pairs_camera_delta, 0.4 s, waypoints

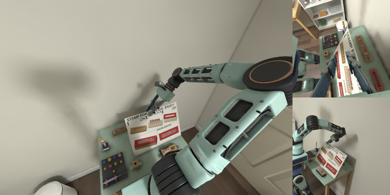R 21 86 626, -61 75 26, -41 -57 71, 30. Camera 786, 0 -77 -63

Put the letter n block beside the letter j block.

position x=-73 y=-45 z=+41 rotation rx=+0.3 ry=+0.9 rz=+1.1
